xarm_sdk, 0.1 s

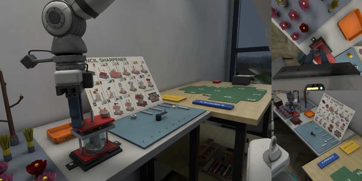R 514 244 109, -1 0 -100, 72 -69 -1, 23. Camera 184 458 245, 57 -80 -19, -82 -58 -5
arm.set_servo_cartesian([514.3, 244.1, 109.4, -179.7, 0.3, 46.1])
arm.set_gripper_position(179)

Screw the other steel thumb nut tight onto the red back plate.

arm.set_servo_cartesian([514.3, 243.9, 111.2, -179.7, 0.3, 40.6])
arm.set_gripper_position(295)
